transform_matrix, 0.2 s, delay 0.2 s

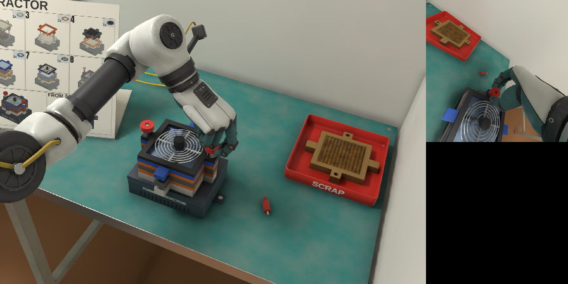R 453 -523 147, 1 0 -100, -11 -99 0, 19, tips 15 30 124, 24 63 125, 7 65 125, -10 43 56, -22 42 51. Base. Camera -126 -735 733, 68 25 -69, 39 -92 6
matrix: 0.994 -0.111 0.009 0.453 -0.111 -0.994 0.003 -0.523 0.009 -0.004 -1.000 0.147; gripper: 0.019; thumb: 0.015 0.030 0.124; index: 0.024 0.063 0.125; middle: 0.007 0.065 0.125; ring: -0.010 0.043 0.056; little: -0.022 0.042 0.051
base: 0.000 0.000 0.000

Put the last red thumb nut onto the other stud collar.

matrix: 0.975 0.224 -0.002 0.451 0.224 -0.975 0.002 -0.524 -0.001 -0.002 -1.000 0.146; gripper: 0.028; thumb: 0.015 0.024 0.124; index: 0.024 0.069 0.125; middle: 0.007 0.071 0.125; little: -0.021 0.041 0.051
